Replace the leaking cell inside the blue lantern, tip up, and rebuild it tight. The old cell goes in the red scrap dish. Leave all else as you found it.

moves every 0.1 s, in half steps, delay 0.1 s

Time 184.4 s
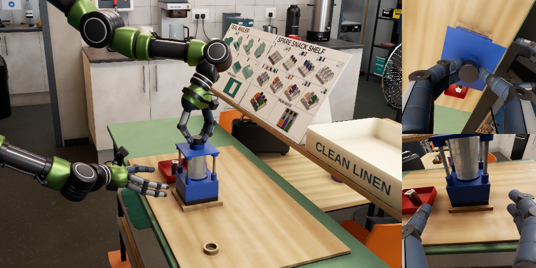C520 R468637518590528533535500406119t500431646i512567647m488568647e357569464 L497609529501600500415500447023t500521645i512482646m488481646e429537559

L497496503500502500500
hold
Lt500490497i500506498m500507498
Li500507498m500508498
L497496503500498500500t500495499i500504499m500504499
L497496501500496500500t500500499i500499500m500499500
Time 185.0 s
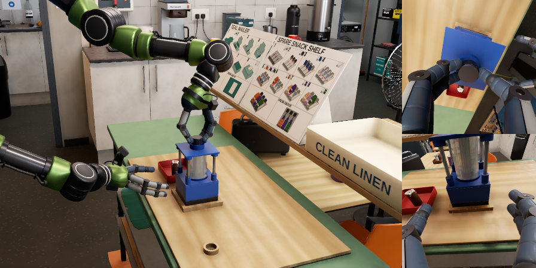C520 R468637518590528533535500406119t500431646i512567647m488568647e357569464 L497609529500600500414500449023t500521645i512482646m488481646e429536559

L497498501500488500500t500501500i500498500m500498500
L497498501500480500500t500502500i500497500m500497500
L497498501500456500500t500503500i500496500m500496500
L497498501500424500500t500504500i500496500m500496500
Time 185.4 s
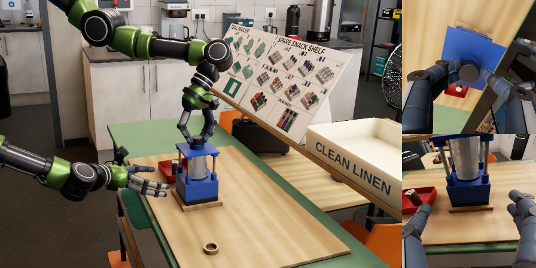C520 R468637518590528533535500406119t500431646i512567647m488568647e357569464 L497609529500600500417500444027t500523645i512480646m488479647e429537559

L497500503500398500500
L495498502498386499500t500501500i500497500
L496498500498382499500m500499500
L496498500498380499500i500498500
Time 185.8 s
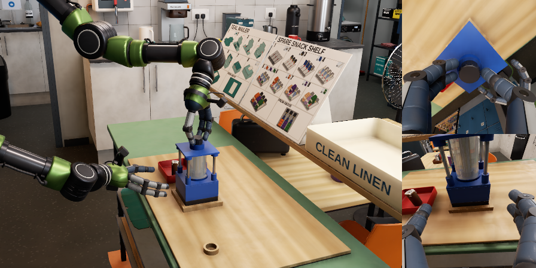C520 R468637518590528533535500406119t500431646i512567647m488568647e357569464 L497609529500600501456501410035t500527645i512476646m488475647e420548563

L496498500498378499500
L496498500498378499500
L496498498499400497500
L498498499499440497500
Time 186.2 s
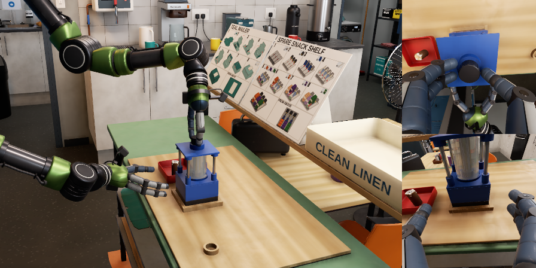C520 R468637518590528533535500406119t500431646i512567647m488568647e357569464 L497609529499600501525501403036t500527645i512474647m488474647e409558565

L498498499499474497500
hold
hold
hold
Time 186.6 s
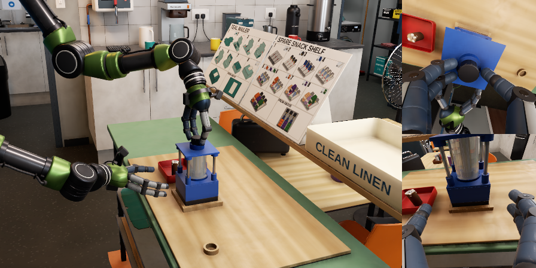C520 R468637518590528533535500406119t500431646i512567647m488568647e357569464 L497609529500600500550500413036t500527645i512474647m488474647e404561565

hold
hold
L496500500
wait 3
Lt500496500i500504500m500504500
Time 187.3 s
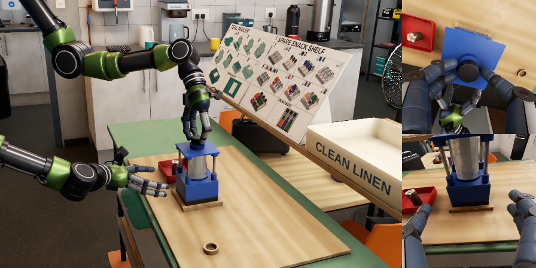C520 R468637518590528533535500406119t500431646i512567647m488568647e357569464 L497609529500600500550500413036t500527645i512474647m488474647e404561565

L498498499t500490500i500505500m500505500
L498498499500502500500t500495500i500505500m500505500
L498498499500504500500i500505500m500505500
L497498501500506500500t500501500i500505500m500501500
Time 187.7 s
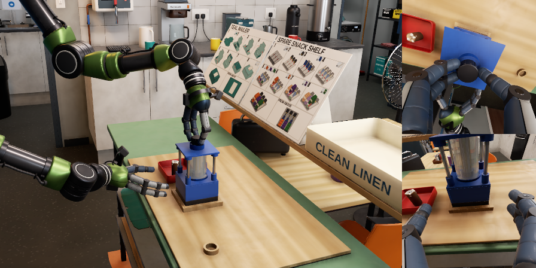C520 R468637518590528533535500406119t500431646i512567647m488568647e357569464 L497609528500600500549500413026t500521646i512479647m488478647e404561565

L497498501500512500500t500498500i500501500
L497498501500528500500t500487495i500507497m500509497
L497498501500544500500t500478491i500514494m500516494
L497498501500554500500t500481492i500513495m500514495
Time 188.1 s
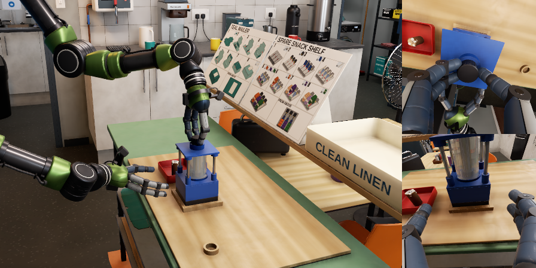C520 R468637518590528533535500406119t500431646i512567647m488568647e357569464 L497609528500600500540500408023t500520645i512481646m488480647e405560565

L496498500500556500500t500480491i500514495m500516494
L496496500498558499500t500478490i500516494m500518493
L495496502498558499500t500475488i500518493m500520492
L497496503500558500500t500473487i500520492m500522491
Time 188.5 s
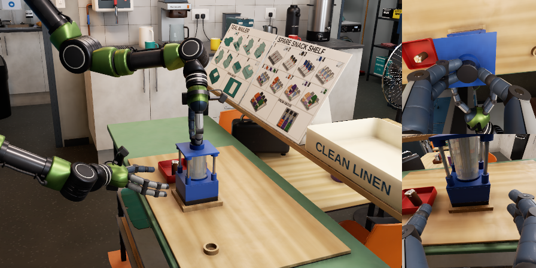C520 R468637518590528533535500406119t500431646i512567647m488568647e357569464 L497609528501600500508500400021t500519644i512481646m488480646e410557565

L497496503500558500500
L497496503500558500500
L497496503499558502500
L497496501499558502500
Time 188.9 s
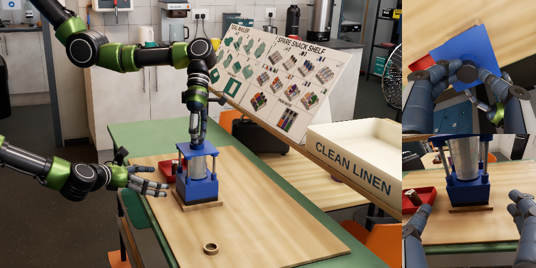C520 R468637518590528533535500406119t500431646i512567647m488568647e357569464 L497609528501600500474501403021t500519644i512482646m488480646e415553564

L497496503500556500500
L497496503500546500500
L497496503500534500500
L497496503500524500500
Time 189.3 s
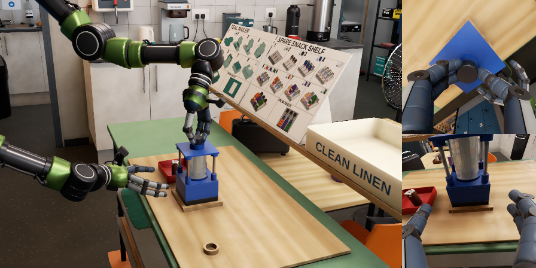C520 R468637518590528533535500406119t500431646i512567647m488568647e357569464 L497609528500600500447500415021t500519644i512482646m488481646e421547562

L497496503500522500500
L498496504500520500500
L497498501500496500500
hold
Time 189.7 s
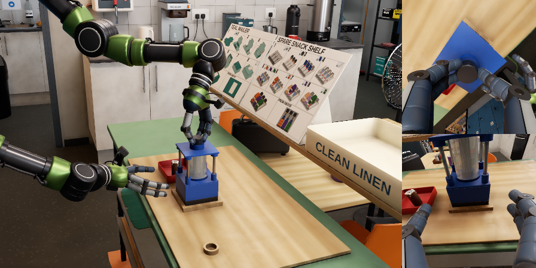C520 R468637518590528533535500406119t500431646i512567647m488568647e357569464 L496609528500600500438500422021t500519644i512481646m488481646e423544562

hold
L497498503
hold
Lt500484494i500512496m500513496
Lt500499500i500501500m500501500
Lt500501500i500499500m500499500
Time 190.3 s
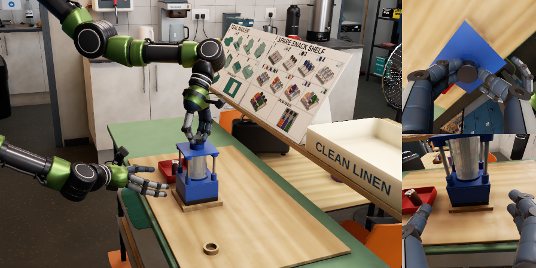C520 R468637518590528533535500406119t500431646i512567647m488568647e357569464 L497609528500600500443500418023t500520645i512481646m488480646e422545562

Lt500502500i500498500m500498500
Lt500503500i500497500m500497500
Lt500507500i500492500m500493500
Lt500517500i500484500m500485500
Lt500517500i500483500m500484500
Lm500488500
